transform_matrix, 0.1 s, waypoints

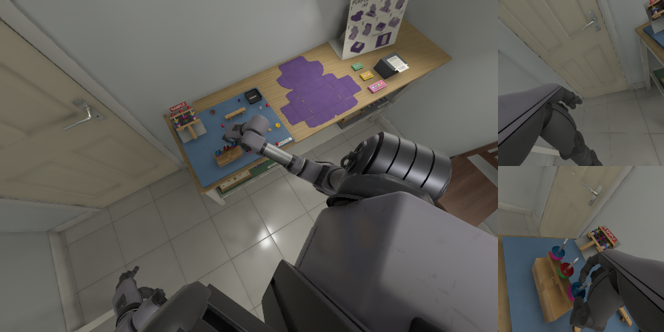R 439 -331 932, 0 0 -100, 99 12 0, 13, tips 16 26 108, 22 64 109, 5 43 69, -12 41 61, -27 39 55. L 390 290 1015, 0 0 -100, -100 0 0, 96, tips 15 12 123, 26 -105 124, 5 -106 125, -16 -106 122, -40 -102 103. Base. Camera 187 -45 1710, 16 -27 -95, -86 -51 0
right matrix: -0.118 0.993 -0.005 0.439 0.993 0.118 0.000 -0.331 0.000 -0.005 -1.000 0.932; gripper: 0.013; thumb: 0.016 0.026 0.108; index: 0.022 0.064 0.109; middle: 0.005 0.043 0.069; ring: -0.012 0.041 0.061; little: -0.027 0.039 0.055
left matrix: 0.000 -1.000 0.000 0.390 -1.000 0.000 0.000 0.290 0.000 0.000 -1.000 1.015; gripper: 0.096; thumb: 0.015 0.012 0.123; index: 0.026 -0.105 0.124; middle: 0.005 -0.106 0.125; ring: -0.016 -0.106 0.122; little: -0.040 -0.102 0.103
base: 0.000 0.000 0.000

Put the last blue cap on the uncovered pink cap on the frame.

right matrix: -0.116 0.993 0.001 0.439 0.993 0.116 -0.003 -0.331 -0.004 0.000 -1.000 0.933; gripper: 0.014; thumb: 0.016 0.025 0.108; index: 0.022 0.065 0.109; middle: 0.005 0.043 0.068; ring: -0.011 0.040 0.061
base: -0.001 0.000 0.000
